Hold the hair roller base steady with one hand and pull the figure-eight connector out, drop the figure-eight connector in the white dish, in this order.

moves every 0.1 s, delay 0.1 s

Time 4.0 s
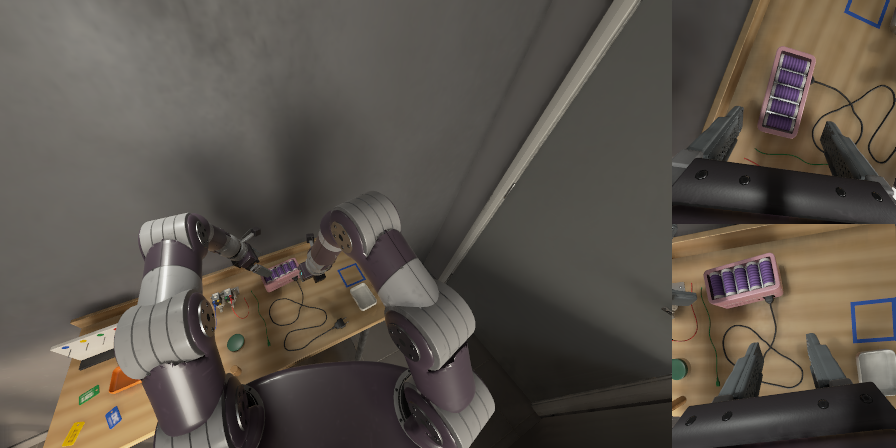C545 R477673358478592532587504549043e512559310 L432679374535591524557499418094e429574315

R479526520502500499500 L506513504501505500500
R482525519502499499500 L506511502500504500500
R486527516501499499500 L506510501500504501500
R489527515501500499500 L506509501501503501500
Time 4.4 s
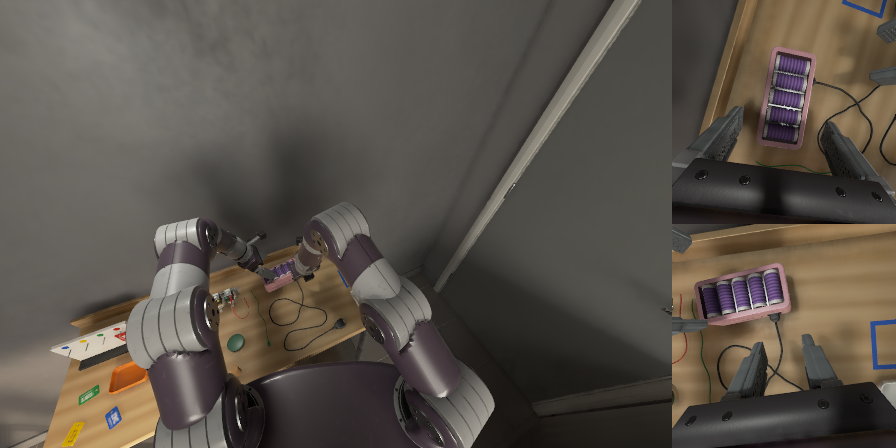C545 R469686366479592534587501549043e503571318 L435685376537591521551499414094e429581319

R492520511 L505507501
R496511507500500499500 L503504500
R499504503 L502501499500500500500
R500500501 L501499499
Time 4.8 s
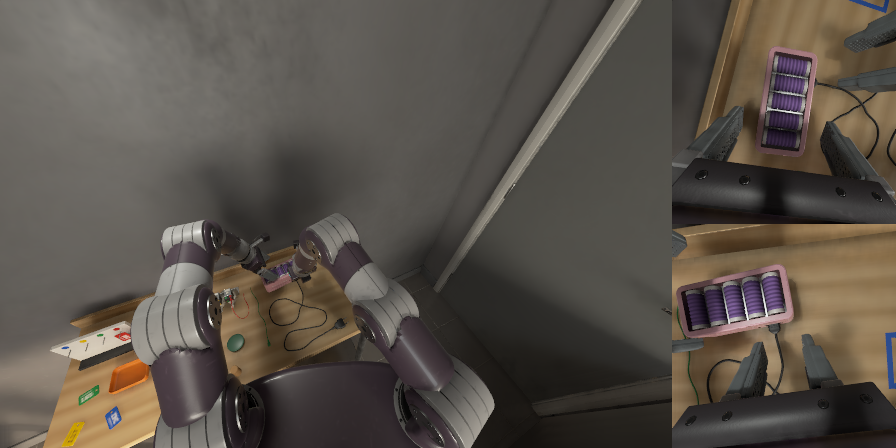C545 R466694370481592535587500549043e500581321 L436688376537591521549500413094e430584320

hold
hold
hold
hold
R502499498 L502498499
